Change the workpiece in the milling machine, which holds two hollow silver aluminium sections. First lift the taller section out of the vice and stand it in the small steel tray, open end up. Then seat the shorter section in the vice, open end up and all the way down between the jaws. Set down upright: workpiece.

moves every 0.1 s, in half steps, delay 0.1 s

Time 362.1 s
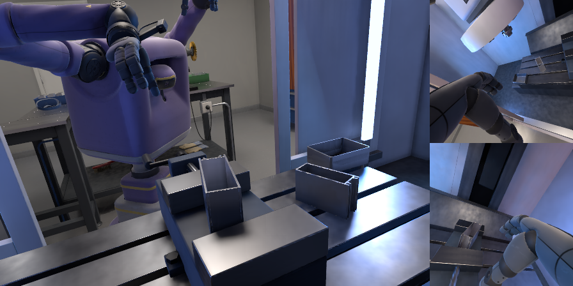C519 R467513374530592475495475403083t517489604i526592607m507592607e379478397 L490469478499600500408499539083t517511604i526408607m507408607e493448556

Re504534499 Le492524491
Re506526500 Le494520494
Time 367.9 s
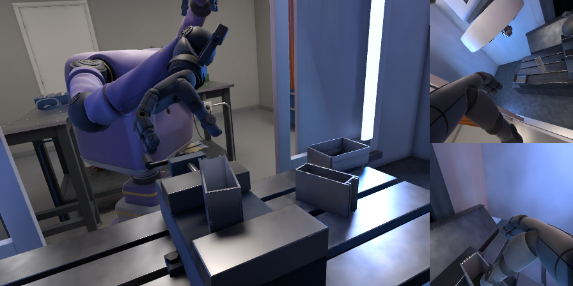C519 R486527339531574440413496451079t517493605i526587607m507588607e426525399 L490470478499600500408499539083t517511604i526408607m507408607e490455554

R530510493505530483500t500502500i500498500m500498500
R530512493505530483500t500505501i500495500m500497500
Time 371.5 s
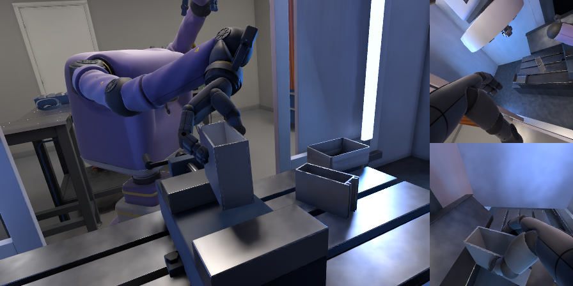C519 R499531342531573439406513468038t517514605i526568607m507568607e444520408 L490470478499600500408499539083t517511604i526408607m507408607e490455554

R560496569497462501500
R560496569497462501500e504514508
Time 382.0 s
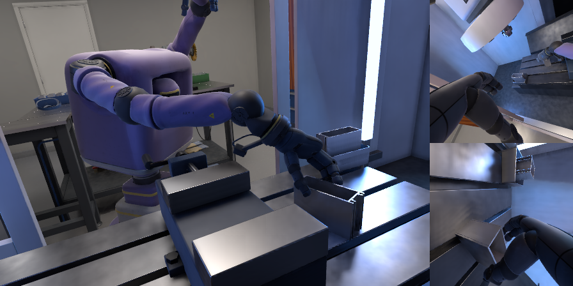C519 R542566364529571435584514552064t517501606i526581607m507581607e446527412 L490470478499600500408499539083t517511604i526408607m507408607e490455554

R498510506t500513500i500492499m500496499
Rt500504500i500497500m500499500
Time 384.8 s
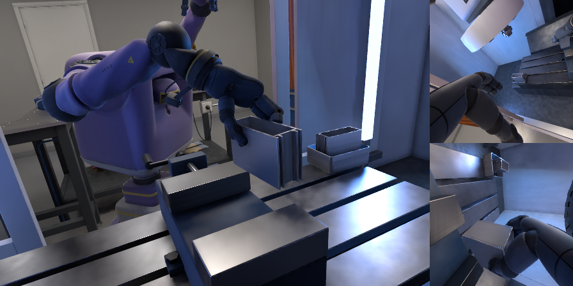C519 R509533348522571434592508539038t517515605i526569606m507569606e417517395 L490470478499600500408499539083t517511604i526408607m507408607e490455554

R420502467501510496500
R452500481501506498500
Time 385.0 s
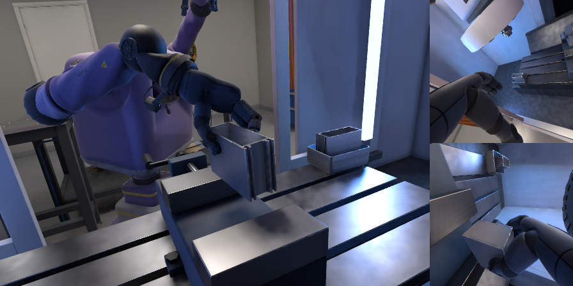C519 R500533343520572434593506535038t517515605i526569606m507569606e408517393 L490470478499600500408499539083t517511604i526408607m507408607e490455554

hold
R499496504
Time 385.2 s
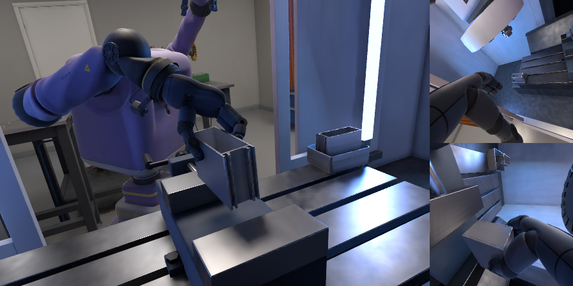C519 R496533341520572433594506534038t517515605i526569606m507569606e403517392 L490470478499600500408499539083t517511604i526408607m507408607e490455554

hold
R497498503498502499500
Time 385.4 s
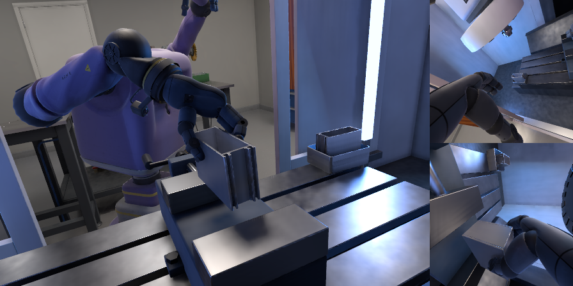C519 R496534341520572433594506534038t517515605i526569606m507569606e403517392 L490470478499600500408499539083t517511604i526408607m507408607e490455554

R499510502495506503500
R501524503493508508500e510500501
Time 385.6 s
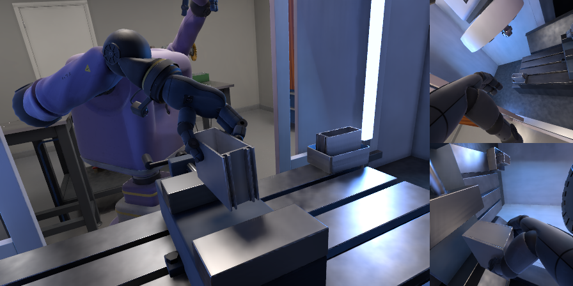C519 R496534341519571433594506533038t517515605i526569606m507569606e403517392 L490470478499600500408499539083t517511604i526408607m507408607e490455554

R503536503
R501542503497502501500
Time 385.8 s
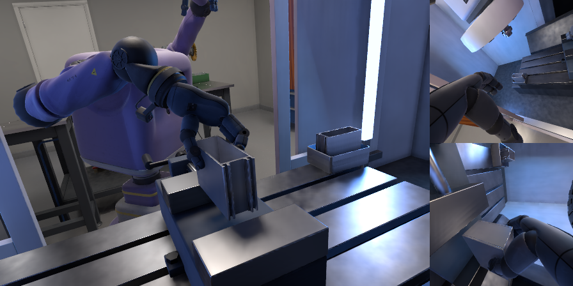C519 R496538341514571431595510530038t517515605i526569606m507569606e403517392 L490470478499600500408499539083t517511604i526408607m507408607e490455554

R499544504
R497534503
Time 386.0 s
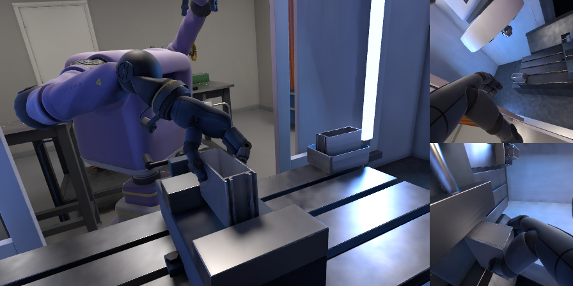C519 R496543341514570430595510529038t517515605i526569606m507569606e403519392 L490470478499600500408499539083t517511604i526408607m507408607e490455554

R497522503
R499512504
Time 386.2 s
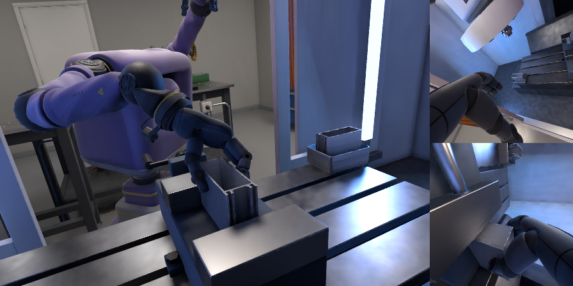C519 R496547341514570430595510529038t517515605i526569606m507569606e402520392 L490470478499600500408499539083t517511604i526408607m507408607e490455554

hold
R499498504
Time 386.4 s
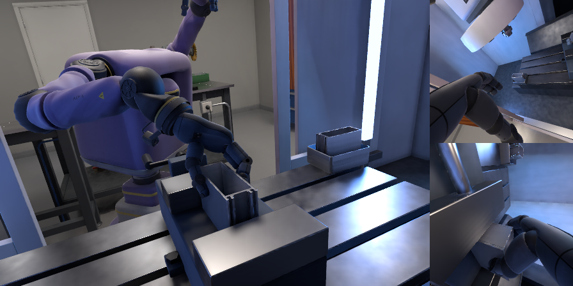C519 R496548341514570430595510529038t517514605i526569606m507569606e402521392 L490470478499600500408499539083t517511604i526408607m507408607e490455554

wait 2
R499500504t501515498i500488498m500493499
Rt501500500i500501500m500501500
Rt500498500i500502500m500502500
Rt500496500i500504500m500504500
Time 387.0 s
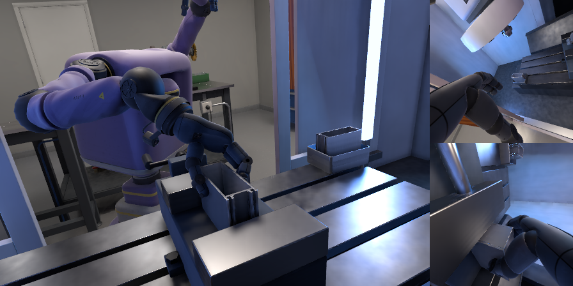C519 R496548341514570430595510529041t516513606i526570607m507570607e402521392 L490470478499600500408499539083t517511604i526408607m507408607e490455554

Rt500490500i500509500m500509500
Rt501490500m500508500
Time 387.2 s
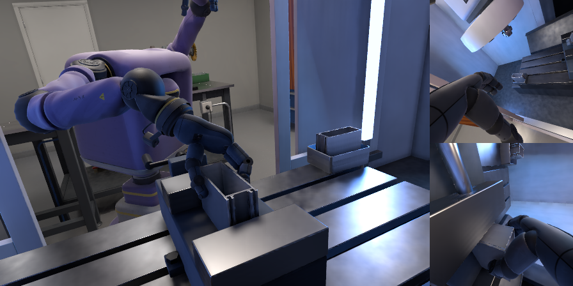C519 R496549341514570430595510529045t516511606i526572607m507572607e402521392 L490470478499600500408499539083t517511604i526408607m507408607e490455554

Rt500494500i500503500m500503500
Rt500499500
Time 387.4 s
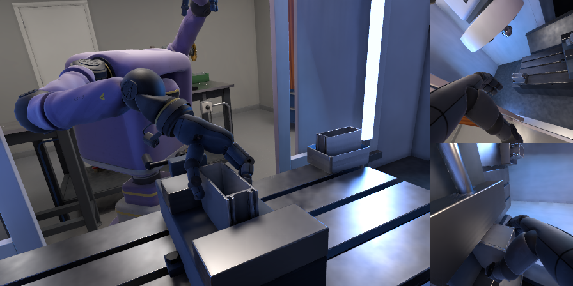C519 R496549341514570430595510529058t517504606i526578607m507578607e402521392 L490470478499600500408499539083t517511604i526408607m507408607e490455554

R499474504t500498500i500501500m500501500
R499440502
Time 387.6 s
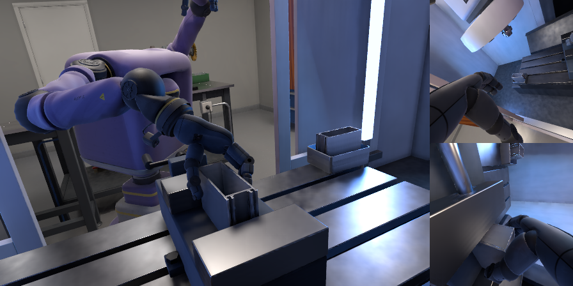C519 R496549341514570430595510529058t517504606i526577607m507577607e402521392 L490470478499600500408499539083t517511604i526408607m507408607e490455554

R492418512
R478418531
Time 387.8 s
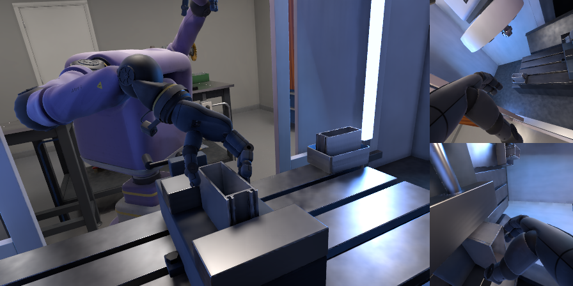C519 R496541341514570430595510529061t517502606i526578607m507578607e403519392 L490470478499600500408499539083t517511604i526408607m507408607e490455554

R461432551
R447446567
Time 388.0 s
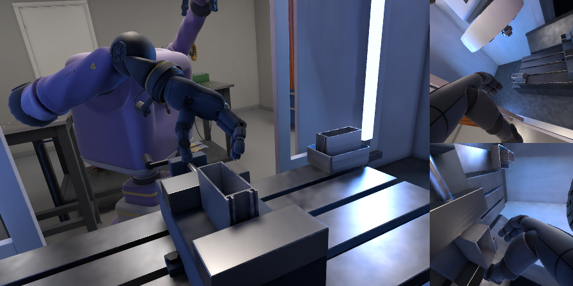C519 R493533345514570430595510529061t517502606i526579607m507579607e401517392 L490470478499600500408499539083t517511604i526408607m507408607e490455554

R440456578
R439460581
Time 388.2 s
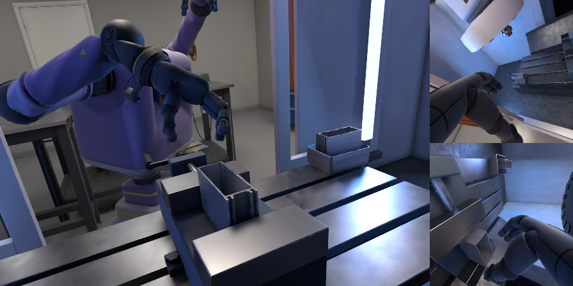C519 R487528352514570430595510529061t517502606i526579607m507579607e394515392 L490470478499600500408499539083t517511604i526408607m507408607e490455554

R452470565
R477484535
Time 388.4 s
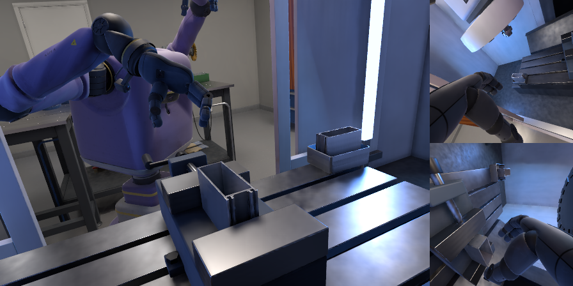C519 R481524361514570430595510529061t517502606i526579607m507579607e386512392 L490470478499600500408499539083t517511604i526408607m507408607e490455554

hold
R499498502
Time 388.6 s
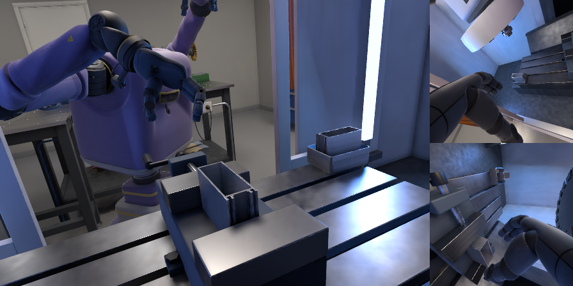C519 R480523363514570430595510529061t517502606i526579607m507579607e383511393 L490470478499600500408499539083t517511604i526408607m507408607e490455554

hold
hold
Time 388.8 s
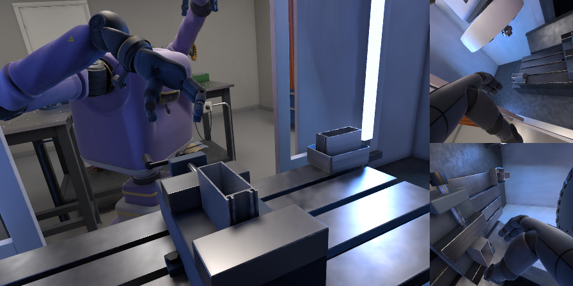C519 R480524363514570430595511529061t517502606i526579607m507579607e383511393 L490470478499600500408499539083t517511604i526408607m507408607e490455554

hold
hold
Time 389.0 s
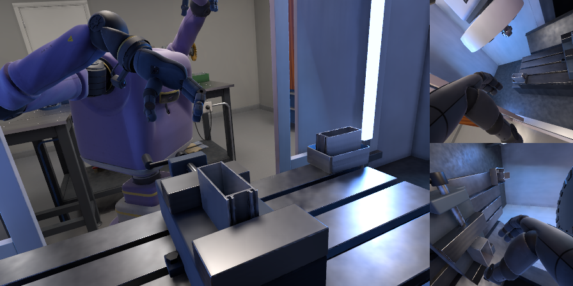C519 R480523363514570430595510529061t517502606i526579607m507579607e383511393 L490470478499600500408499539083t517511604i526408607m507408607e490455554

hold
hold
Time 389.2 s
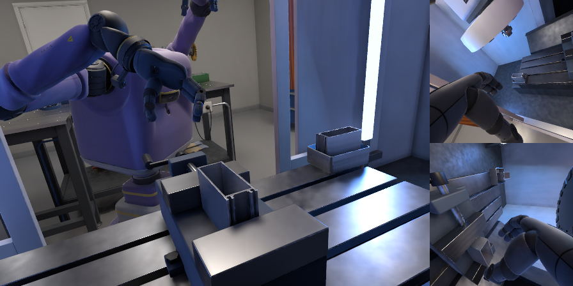C519 R480524363514570430595511529061t517502606i526579607m507579607e383511393 L490470478499600500408499539083t517511604i526408607m507408607e490455554

hold
hold
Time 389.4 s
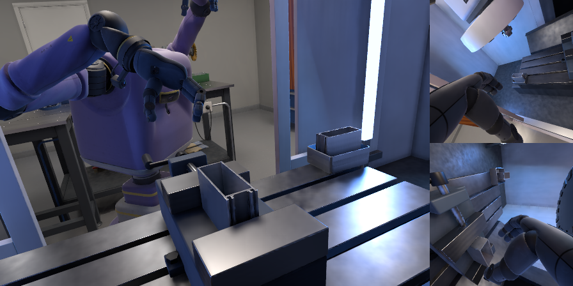C519 R480524363514570430595511529061t517502606i526579607m507579607e383511393 L490470478499600500408499539083t517511604i526408607m507408607e490455554

hold
hold
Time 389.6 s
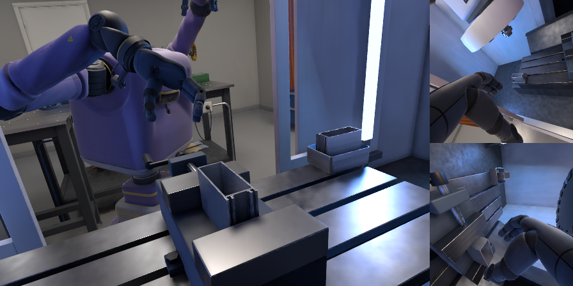C519 R480524363514570430595511529061t517502606i526579607m507579607e383511393 L490470478499600500408499539083t517511604i526408607m507408607e490455554

hold
hold
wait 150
done
